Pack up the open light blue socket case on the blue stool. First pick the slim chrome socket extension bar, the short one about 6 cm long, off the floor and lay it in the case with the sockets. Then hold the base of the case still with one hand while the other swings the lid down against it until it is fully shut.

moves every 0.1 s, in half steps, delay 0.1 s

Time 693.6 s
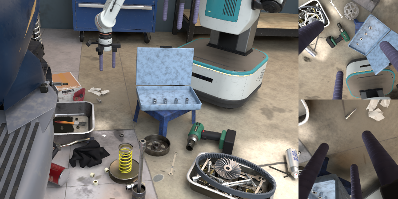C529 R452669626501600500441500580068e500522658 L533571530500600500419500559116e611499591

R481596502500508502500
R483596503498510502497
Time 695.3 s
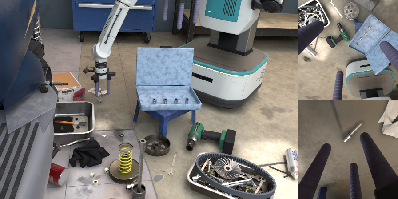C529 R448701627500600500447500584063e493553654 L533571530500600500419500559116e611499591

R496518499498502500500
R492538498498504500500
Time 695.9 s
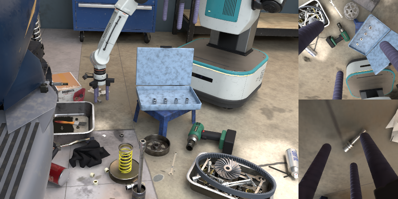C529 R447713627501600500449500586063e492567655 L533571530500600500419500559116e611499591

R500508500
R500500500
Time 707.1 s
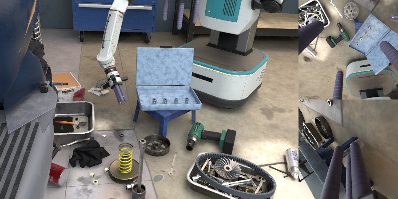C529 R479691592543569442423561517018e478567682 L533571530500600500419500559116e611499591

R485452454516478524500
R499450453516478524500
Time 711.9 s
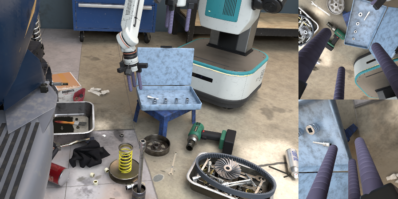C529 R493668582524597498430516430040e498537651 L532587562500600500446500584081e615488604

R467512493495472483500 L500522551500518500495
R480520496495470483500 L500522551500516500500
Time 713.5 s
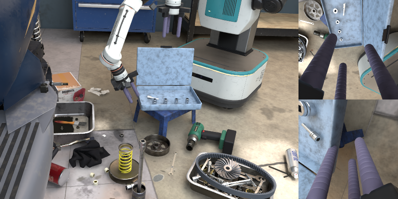C529 R495682583547588507469524408040e495566651 L532601592500600500476500597062e613485612

R504498501 L499524565500506502500e495506495
L499530586500506500500e487508504
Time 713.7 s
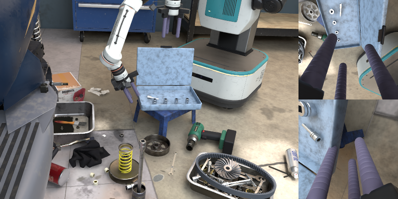C529 R496682583547588507469524408040e495566651 L531604599500600500478500598062e613486611

L499534596500506500500e482510507
L499536598500508500500e478514506
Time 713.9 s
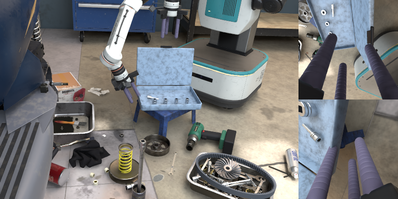C529 R496682583547588507469524408040e495566651 L531608610500600500480500598062e611486613

L500544594500508500500e473522494
L500554582500508502500e467534479
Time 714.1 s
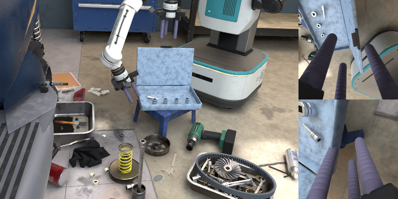C529 R496682583547588507469524408040e495566651 L531614622500600499484501599062e608488613

L501566545e465546460
L503574507e464548464
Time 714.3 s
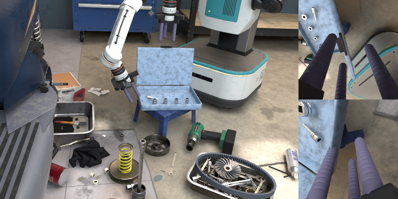C529 R496682583547588507469524408040e495566651 L531620626500600499485501599062e605493610

L506568481502500500500
L507554465
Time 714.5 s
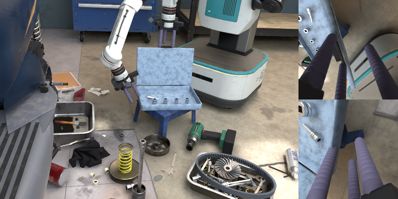C529 R496682583547588507469524408040e495566651 L531628624500600500485500599062e601497607

L509530445
L511512433
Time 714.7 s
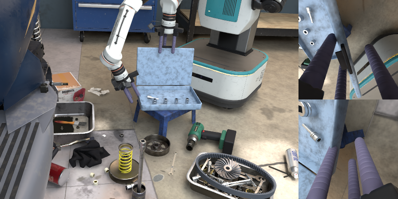C529 R496682583547588507469524408040e495566651 L532633618500600500485500599062e601500604

L513506427504500501500
R502498500 L513512425506500501500
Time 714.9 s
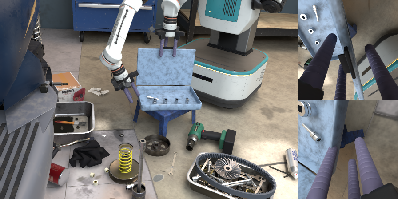C529 R496682583547588507469524408040e495566651 L533633610500600501485499599062e603501598

L511516423512500502500
L511518423520500504500
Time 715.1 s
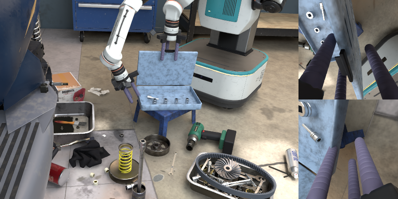C529 R496682583547588507469524408040e495566651 L535635602499600506486494599062e606504590

L512526421525500505500
L514532421529500506503
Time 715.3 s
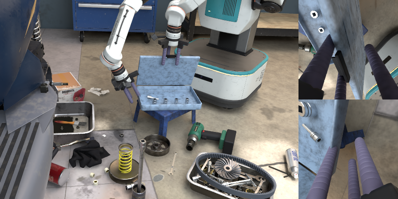C529 R496682583547588507469524408040e495566651 L536639591497598519486481597062e612511578

L513540425532500504500
L512548431534500505500
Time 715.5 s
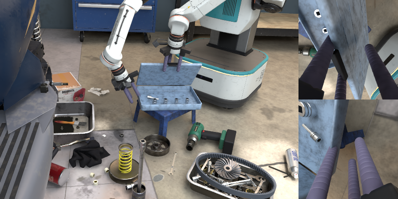C529 R496682583547588507469524408040e495566651 L537643584496596528486472595064e618522567

L510554441531500506500
L508554449529500506500
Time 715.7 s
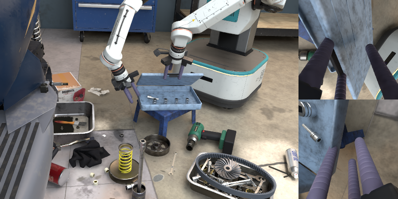C529 R496682583547588507469524408040e495566651 L538649577494592540487460591065e622534560

L506554460527500506500
L506554469524498505500
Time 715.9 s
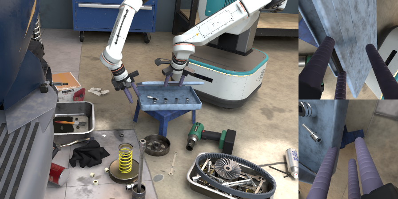C529 R496682583546588507469524408040e495565651 L539657572492585552488448584065e624545556

L504548478520498504500
L503542484516500503500
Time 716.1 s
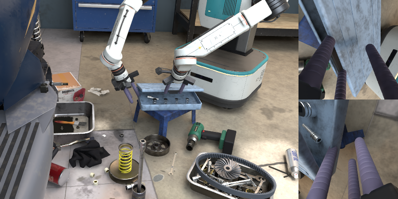C529 R496682583547588507469524408040e495565651 L540661570491582557488443581065e624554555

L502538488512500502500
R502498500 L501532494508500502500
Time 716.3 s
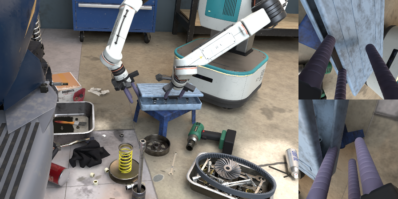C529 R496682583547588507469524408040e495565651 L540666568491579561489438578065e624561555

L500524498504500501500
L500522500502500500500
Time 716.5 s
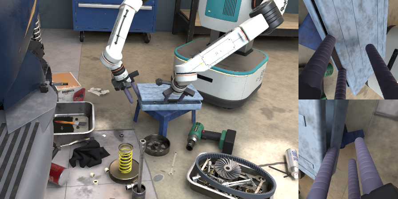C529 R496682583547588507469524408040e495565651 L540670568491577563489437577065e623564556

L500520500502500500500
L500516500
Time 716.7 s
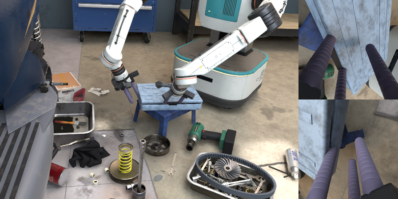C529 R496682583547588507469524408040e495566651 L540671568491577563489436576065e622567556

L500514500
L500514500
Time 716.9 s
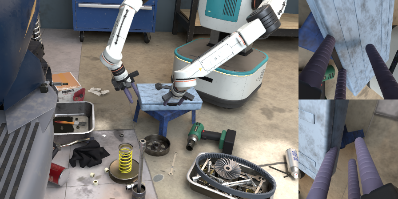C529 R496682583547588507469524408040e495566651 L540673568491577563489436576065e621568557

hold
L502508500
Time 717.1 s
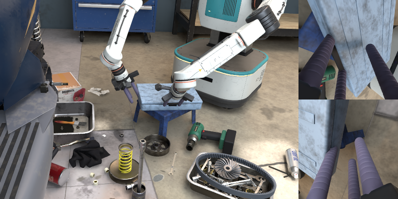C529 R496682583546588507469523408040e495566651 L540673568491576564489436576066e621569557

hold
hold
